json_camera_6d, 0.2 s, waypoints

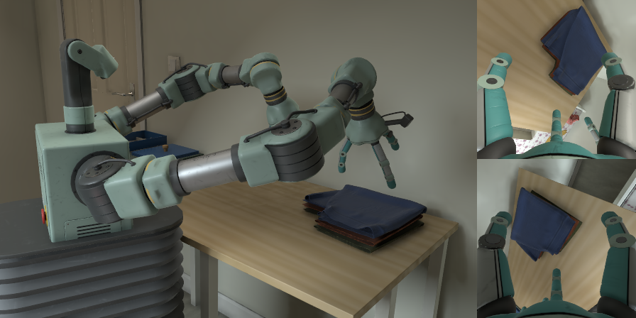R 331 14 1052, 36 78 51, -71 58 -39, 142, tips 0 -82 147, 71 41 146, -71 41 147. L 165 -38 1232, 41 80 44, 80 -55 26, 142, tips 0 82 147, 71 -41 147, -72 -41 147. Base. Camera 519, 1 -96 -27
{"right": {"position": [0.331, 0.014, 1.052], "rotation": [0.601, 0.224, -0.767, -0.714, 0.583, -0.388], "gripper": 0.142, "thumb": [0.000, -0.082, 0.147], "index": [0.071, 0.041, 0.146], "middle": [-0.071, 0.041, 0.147]}, "left": {"position": [0.165, -0.038, 1.232], "rotation": [-0.449, -0.244, 0.860, 0.796, -0.547, 0.260], "gripper": 0.142, "thumb": [0.000, 0.082, 0.147], "index": [0.071, -0.041, 0.147], "middle": [-0.072, -0.041, 0.147]}, "base": [0.000, 0.000, 0.000]}

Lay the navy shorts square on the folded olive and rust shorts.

{"done": true}
